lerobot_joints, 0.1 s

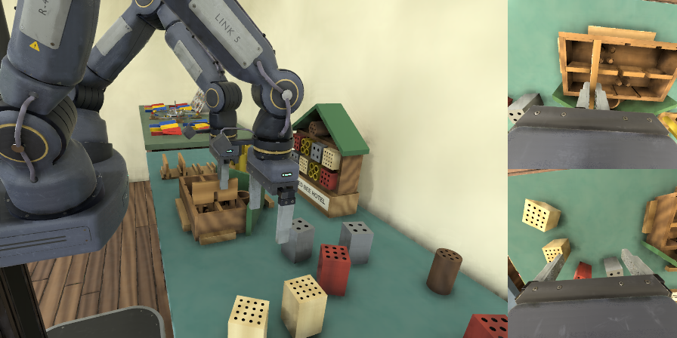R joints 5 25 -16 105 -17 46 -8, 423 -346 937, 0 1 -100, -1 100 1, 110. L joints -36 56 5 91 -27 49 59, 412 -88 897, 0 1 -100, -1 100 1, 9. Torso joints 541. Base. Camera 223 -758 1201, 36 87 -35, 93 -36 4
{"right_j1.pos": 4.8, "right_j2.pos": 24.6, "right_j3.pos": -16.0, "right_j4.pos": 105.1, "right_j5.pos": -17.0, "right_j6.pos": 45.9, "right_j7.pos": -8.3, "right_grip.pos": 100, "left_j1.pos": -35.5, "left_j2.pos": 56.2, "left_j3.pos": 4.8, "left_j4.pos": 91.1, "left_j5.pos": -26.5, "left_j6.pos": 49.2, "left_j7.pos": 59.3, "left_grip.pos": 8, "t1.pos": 541.3, "forward.pos": 0.0, "left.pos": 0.0, "turn_left.pos": 0.0}

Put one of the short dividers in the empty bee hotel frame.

{"right_j1.pos": 4.8, "right_j2.pos": 24.6, "right_j3.pos": -16.0, "right_j4.pos": 105.1, "right_j5.pos": -17.0, "right_j6.pos": 45.9, "right_j7.pos": -8.3, "right_grip.pos": 100, "left_j1.pos": -35.5, "left_j2.pos": 56.7, "left_j3.pos": 4.6, "left_j4.pos": 91.2, "left_j5.pos": -26.7, "left_j6.pos": 48.5, "left_j7.pos": 59.4, "left_grip.pos": 0, "t1.pos": 541.3, "forward.pos": 0.0, "left.pos": 0.0, "turn_left.pos": 0.0}
